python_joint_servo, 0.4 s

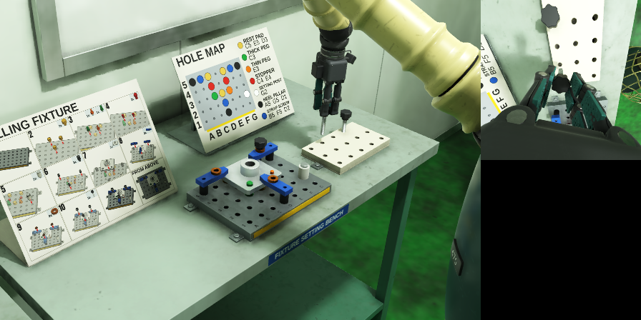R joints 124 16 -68 111 66 -52 42, 370 -776 146, 1 -1 -100, -42 91 -1, 30. Torso joints 700. Camera 488 776 913, 6 -85 -53, -100 -9 3
arm.servo_j([2.160, 0.283, -1.195, 1.939, 1.146, -0.905, 0.738])
arm.gripper.move(0.030)
torso.move(0.700)

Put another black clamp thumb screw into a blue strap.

arm.servo_j([2.237, 0.124, -1.159, 2.051, 1.096, -0.890, 0.549])
arm.gripper.move(0.001)
